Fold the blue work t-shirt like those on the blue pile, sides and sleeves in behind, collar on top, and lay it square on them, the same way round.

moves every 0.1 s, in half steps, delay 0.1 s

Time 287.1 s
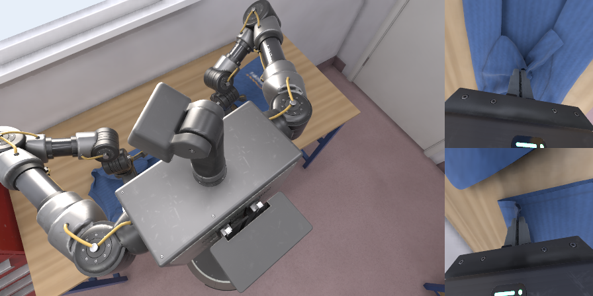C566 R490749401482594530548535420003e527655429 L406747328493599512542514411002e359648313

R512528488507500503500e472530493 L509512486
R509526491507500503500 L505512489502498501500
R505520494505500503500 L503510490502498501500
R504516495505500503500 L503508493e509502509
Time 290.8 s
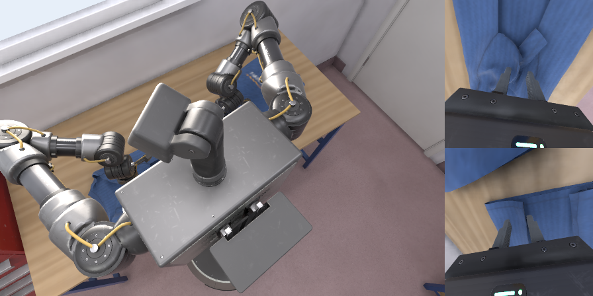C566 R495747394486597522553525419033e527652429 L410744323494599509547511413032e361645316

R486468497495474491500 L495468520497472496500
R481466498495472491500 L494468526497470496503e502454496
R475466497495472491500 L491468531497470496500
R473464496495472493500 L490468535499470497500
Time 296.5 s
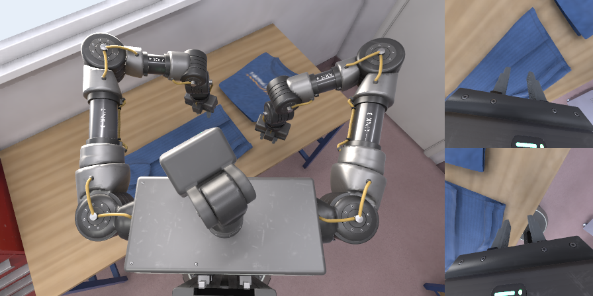C566 R538724357500600504592502462036e592629362 L476722385501600507593502463035e422627368

hold
hold
hold
hold
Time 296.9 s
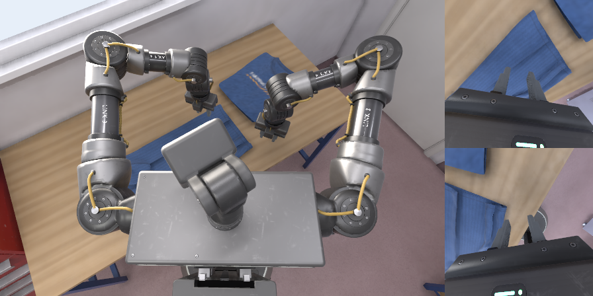C566 R538724357500600504592502462036e592629362 L476722385501600507593502463035e422627368

hold
hold
hold
hold
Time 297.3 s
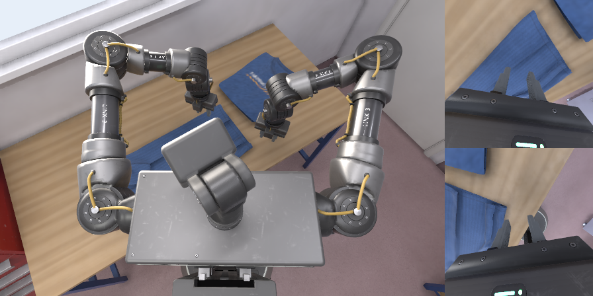C566 R538724358500600504592501462036e592629362 L476722386501600507593502463035e422627369

R498500499500498500500 L502500501500498500500
R496500503500496500500 L504500506500496500500
R495502506500492500500 L506502512502492501500
R492502507502488501500 L506502514504488502500
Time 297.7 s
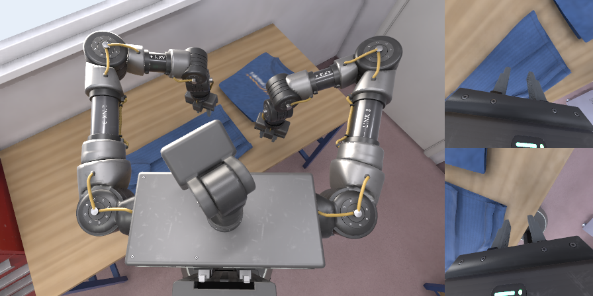C566 R538724358500600504593502463036e592629362 L476722386501600507593502464035e422627369

R488504507502482501500 L509504518504482502500
R485506508501478503500 L511506523504478502500
R484510510501476503500 L514510527505476503500
R483514512503474504500 L515514529505474503500
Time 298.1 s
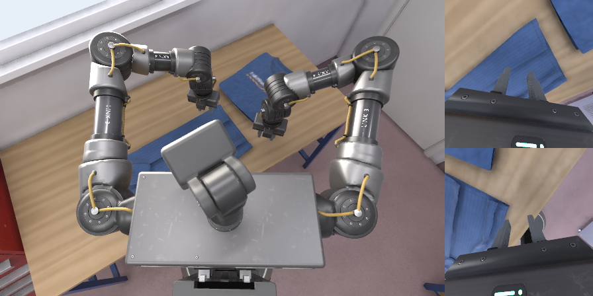C566 R535725360498600505597503475036e590631363 L478723391498600509597504476035e427629369

R483516512504472502500 L516518530505472503500
R482518509504472502500 L517520528505472503500
R482522509503472504500 L516524528506472505500
R482524509503474504500 L516526528506474505500
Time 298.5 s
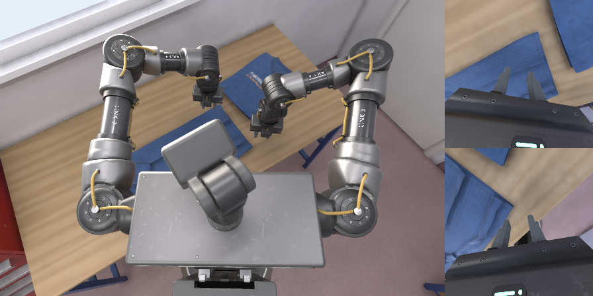C566 R532728362496600506600504494036e589634364 L481726396495599512600506495035e434633370

R484528510503472504500 L516528528505474503500
R483528507504472502500 L516530526505472503500
R483530507504472502500 L515532525505472503500
R483530507502474501500 L517532524507472503500
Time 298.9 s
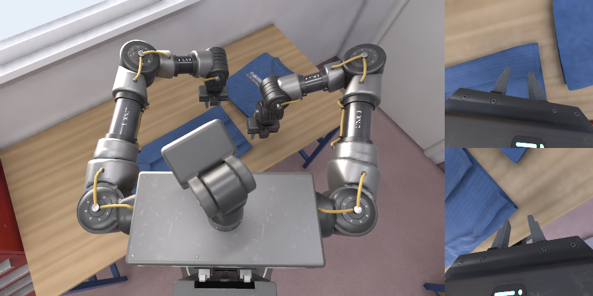C566 R528734364493600507599506513036e587639365 L484732402490599513599509513035e442639370

R486532506501474503500 L515532525507474503500
R484532506503472504500e496522503 L517534524507474503500
R484534506505472504500e492522503 L517538524508474502500
R484538506505474504500 L518542522508474502500
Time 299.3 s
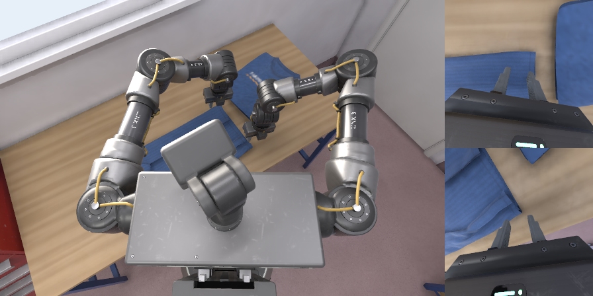C566 R525740365490599506595507531036e586644366 L487739406485598515594510531035e451645369

R485542504505476504500 L515546520508474502500
R488542503503476504500 L515546520508476502500
R492538503504480502500 L513542515506482501500
R493532501504484502500 L510536512506486501500
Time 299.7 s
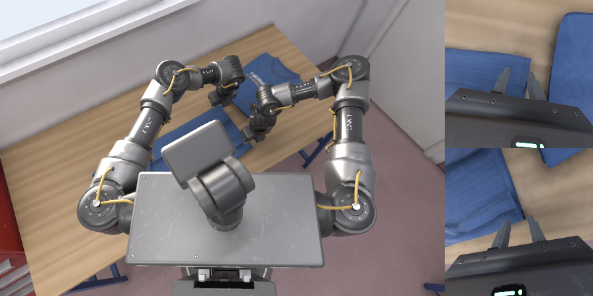C566 R523748366487599507588509546036e585651366 L490748410481597517588509547035e461655366

R493522501504490502500 L505524507504490502500
R496514500502494501500 L502516505502492501500
R498508499 L503508504
R500504500500498500500
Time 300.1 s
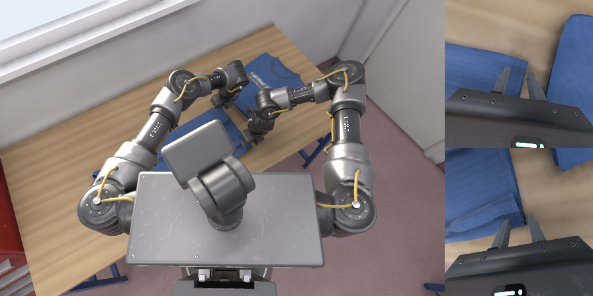C566 R522752366486599507585508552036e585654366 L491752412479596517584508553035e465659364

hold
R500498500
hold
hold
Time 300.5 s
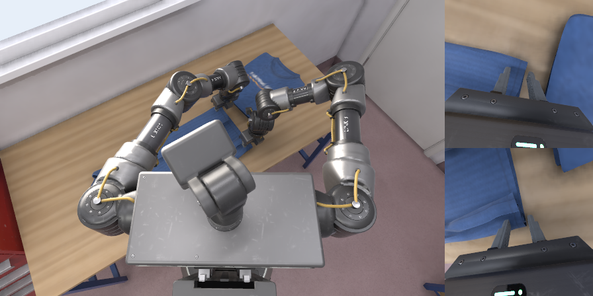C566 R522753366486599507585508553036e585654366 L492753412479596517584508553035e465659364

R500504500 L500502500
R499508502502500501500 L500506500
R497512501 L502510501
R497512501503500504500 L502514501502500501500
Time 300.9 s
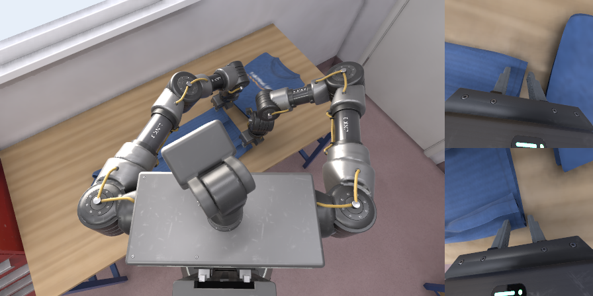C566 R522754366485599508585508553036e585655366 L492754412479596517584508553035e465660364

R497514501503500504500 L502514501
R499516502 L503514499
R497514501504500502500 L503512499
R497510501 L500510500
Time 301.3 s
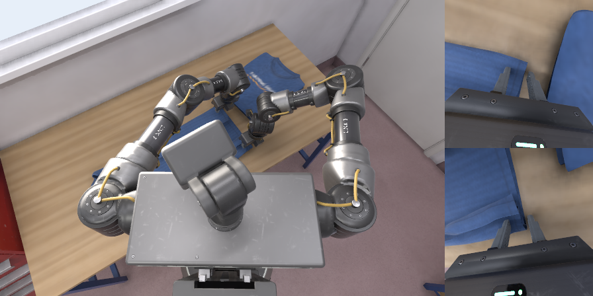C566 R521757367484598510584509553036e585658365 L492756412479596518584508553035e467662363

hold
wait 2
L500500500
R499502502
R497504501 L500504500
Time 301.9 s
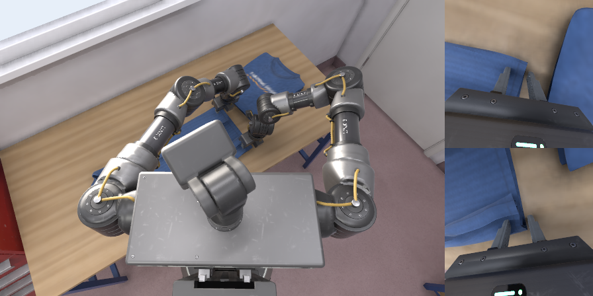C566 R521757367483598511584509553036e586658365 L492757412479596518584508553035e467663363

R497506501 L497506501
R498506499 L497508501
R500506500 L497506501
R500506500 L499506502
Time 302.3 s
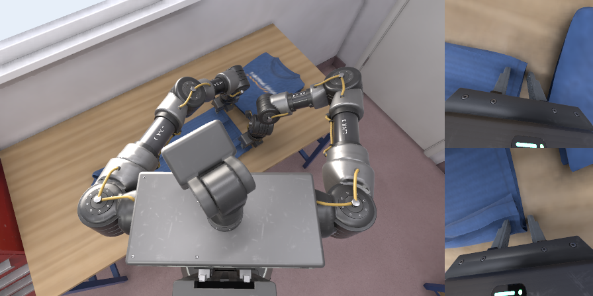C566 R521758367483598510584509553036e585659365 L492758412479596518584508553035e467664363

R499508502 L499508502
hold
hold
R500506500
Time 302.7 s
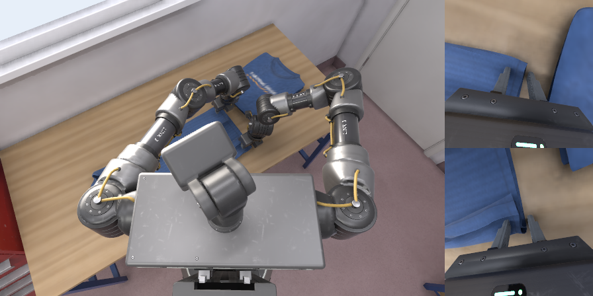C566 R521758367483598511584508553036e585659365 L492758412479596518584508554035e468664362

hold
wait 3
R498506499499500502497 L497508501500500500497
L496508500
R496508498497500501494
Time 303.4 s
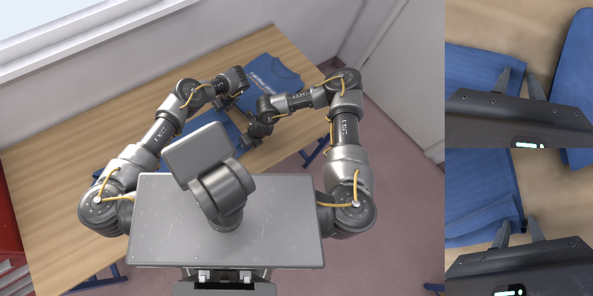C566 R521758367483598511584509553034e585659365 L492758412479596518584508554033e467664362

R495506497498500499500 L495506497500500500497
R495506497500500500495 L495506497500500500494
R493506497
R496506498500500500497 L496508500500500500496
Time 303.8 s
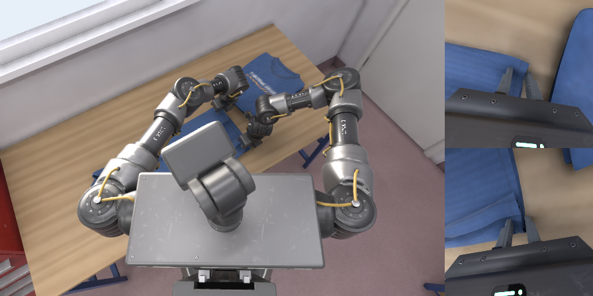C566 R520758366483598511584509553025e585659365 L491758412479596518584508554026e467663363

R496506498
R498506499498500499497 L496506500498500499496
R496506498
R498506499500500500497 L496508500500500500496
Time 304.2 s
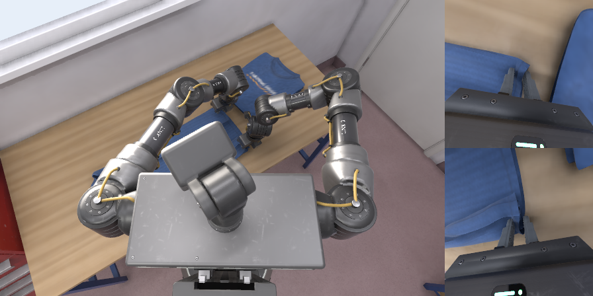C566 R519758366483598510584509553020e584659365 L490758412479596518584509554020e466663363

R496506498 L496506498
R498508499500500500496 L496508498500500500496
R496506498 L496508498
R498506499500500500493 L496508498501502498493
